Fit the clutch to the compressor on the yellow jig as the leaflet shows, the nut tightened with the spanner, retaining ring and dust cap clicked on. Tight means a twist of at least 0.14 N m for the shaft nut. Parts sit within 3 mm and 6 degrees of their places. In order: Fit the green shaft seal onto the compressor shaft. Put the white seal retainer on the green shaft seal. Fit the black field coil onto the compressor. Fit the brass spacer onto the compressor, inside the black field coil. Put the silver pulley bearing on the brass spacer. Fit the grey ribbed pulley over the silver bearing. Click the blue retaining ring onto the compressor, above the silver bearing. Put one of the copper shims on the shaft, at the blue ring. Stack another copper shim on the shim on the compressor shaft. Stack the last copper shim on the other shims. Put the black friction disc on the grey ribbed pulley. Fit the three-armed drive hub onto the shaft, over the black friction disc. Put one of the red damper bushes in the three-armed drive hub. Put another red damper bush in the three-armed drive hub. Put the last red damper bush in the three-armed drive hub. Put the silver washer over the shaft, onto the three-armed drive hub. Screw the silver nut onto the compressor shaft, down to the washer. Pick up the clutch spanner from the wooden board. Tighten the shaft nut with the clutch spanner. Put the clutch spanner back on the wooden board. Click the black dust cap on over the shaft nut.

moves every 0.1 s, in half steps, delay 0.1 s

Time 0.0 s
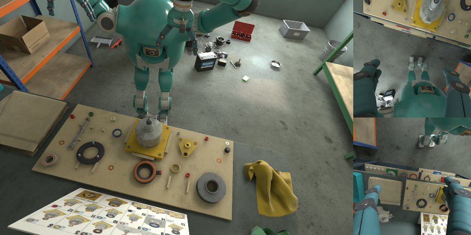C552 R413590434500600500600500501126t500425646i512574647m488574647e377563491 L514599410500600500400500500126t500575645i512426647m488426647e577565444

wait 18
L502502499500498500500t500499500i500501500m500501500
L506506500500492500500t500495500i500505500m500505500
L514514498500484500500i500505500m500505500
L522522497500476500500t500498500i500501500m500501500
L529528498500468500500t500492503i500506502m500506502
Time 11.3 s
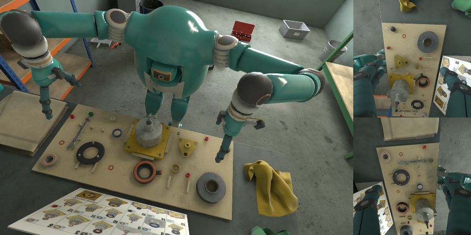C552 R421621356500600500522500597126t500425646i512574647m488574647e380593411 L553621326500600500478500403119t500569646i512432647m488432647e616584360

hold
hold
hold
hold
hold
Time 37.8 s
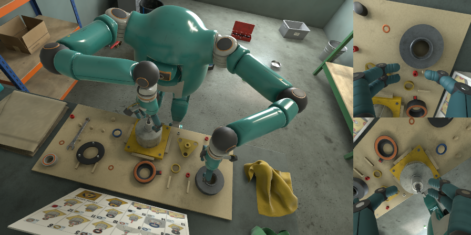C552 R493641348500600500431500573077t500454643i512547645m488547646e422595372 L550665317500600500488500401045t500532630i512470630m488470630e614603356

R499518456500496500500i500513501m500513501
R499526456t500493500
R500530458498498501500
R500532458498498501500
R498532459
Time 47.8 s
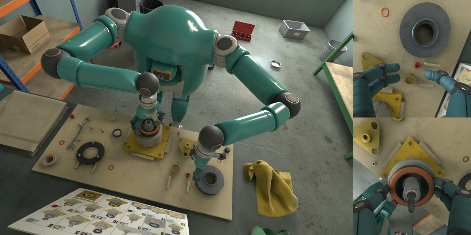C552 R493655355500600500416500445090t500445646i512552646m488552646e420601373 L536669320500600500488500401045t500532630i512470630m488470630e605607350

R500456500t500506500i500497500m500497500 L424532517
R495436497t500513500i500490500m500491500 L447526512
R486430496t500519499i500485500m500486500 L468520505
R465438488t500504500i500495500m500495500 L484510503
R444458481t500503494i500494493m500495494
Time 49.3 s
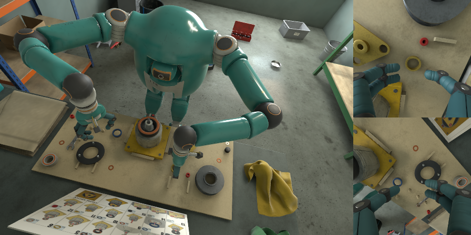C552 R443651339500600500416500445052t500465637i512534638m488535638e391599393 L523675323500600500488500401045t500532630i512470630m488470630e595612346

R409540469
R409542469
R410546471i500501500
R410548471
R412550470
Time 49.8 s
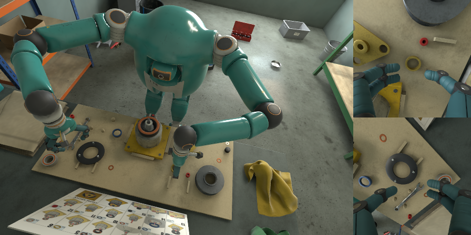C552 R419663332501600501416501445057t500462636i512537637m488537637e386604399 L523675323500600500488500401045t500532630i512470630m488470630e595612346

R416548471
R423544473
R435538478
R454530485
R470518490
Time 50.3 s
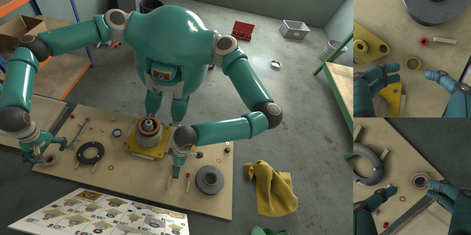C552 R400674326501600501416501445058t500462636i512537637m488537637e386609399 L523675323500600500488500401045t500532630i512470630m488470630e595612346

R486510496499500502500
hold
R500500500
hold
L500502500
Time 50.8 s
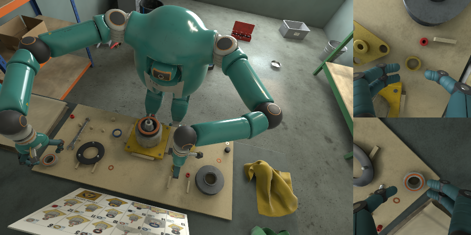C552 R398675325500600500416500445058t500462636i512537637m488537637e387610399 L523675323500600500488500401045t500532630i512470630m488470630e594612346

L501514498
L501528498
L501534498
L501532498
L502528499
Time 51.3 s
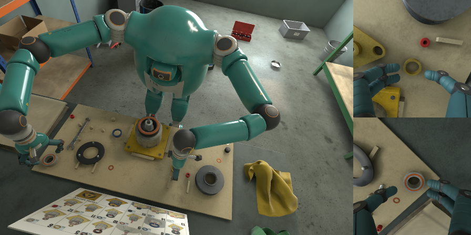C552 R398675325500600500416500445058t500462636i512537637m488537637e387610399 L523681322500600500488500401045t500532630i512470630m488470630e594616346

L500522500
L500512500
hold
hold
Lt500498499i500504500m500504500
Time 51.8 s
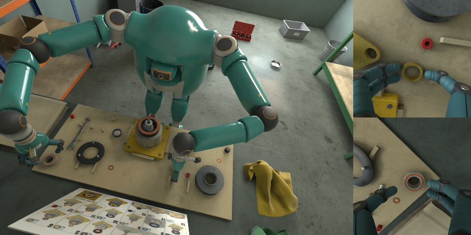C552 R398675325500600500416500445058t500462636i512537637m488537637e387610399 L523684322500600500488500401045t500532630i512470630m488470630e594617346

Lt500497499i500505500m500505500
Lt500494500i500505500m500505500
Lt500495500i500505500m500505500
Lt500496500i500505500m500505500
Lt500502500i500502500m500500501
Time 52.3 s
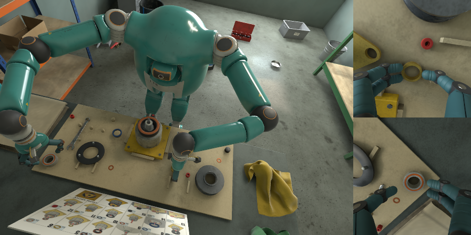C552 R398675325500600500416500445058t500462636i512537637m488537637e387610399 L523684322500600500488500401034t500527630i512476631m488476631e594617346

Lt500499499i500501499m500501499
Lt500496498i500503498m500503498
Lt500494497i500504498m500505497
hold
Lt500493498i500506498m500506498
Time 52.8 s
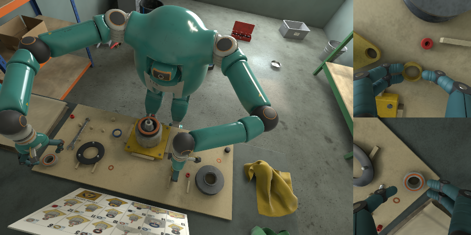C552 R398675325500600500416500445058t500462636i512537637m488537637e387610399 L523684322500600500488500401032t500526629i512477630m488477630e594617346

Lm500506499
hold
Lt500494498m500506498
hold
hold
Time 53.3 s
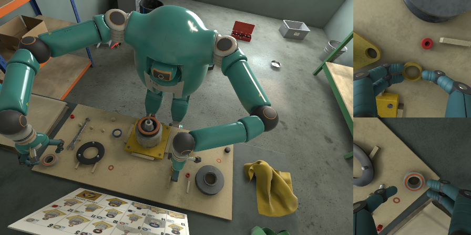C552 R398675325500600500416500445058t500462636i512537637m488537637e387610399 L523684322500600500488500401032t500526629i512477630m488477631e594617346

L500492500
L500482500
L495466504
L489452512
R500500500 L475438527e487466491
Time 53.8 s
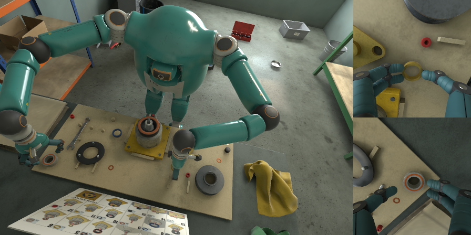C552 R398675325500600500416500445058t500462636i512537637m488537637e387610399 L522678323500600499488499401032t500526629i512477630m488477631e594614346

L462434541e476464489
L452428548
L451426552
L450426555
L449426553
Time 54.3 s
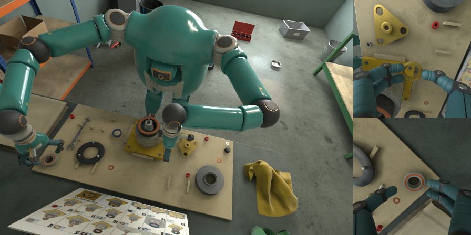C552 R398675325500600500416500445058t500462636i512537637m488537637e387610399 L511659336500600499488499401032t500526629i512477630m488477630e585605343

L451426551
L451426552
L451432552
L454444549
L457468544
